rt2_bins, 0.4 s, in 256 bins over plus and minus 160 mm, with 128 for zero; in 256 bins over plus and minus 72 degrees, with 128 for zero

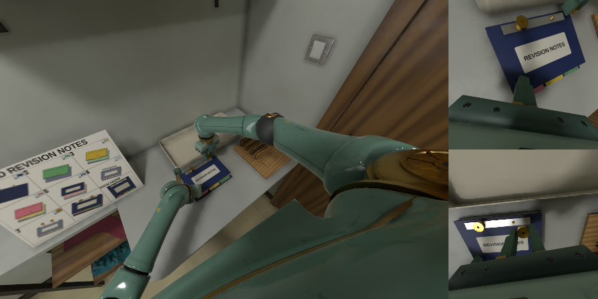R 555 -214 68, -1 0 -100, 25 -97 -1, 24. L 435 -79 37, 35 -37 -86, -46 -87 18, 0. Base. Head -31 50. Camera 109 -39 681, 55 -33 -77, -51 -86 0

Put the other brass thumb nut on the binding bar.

0 143 149 120 128 129 140 255 128 128 128 128 128 128 255 128 128 128 128 128
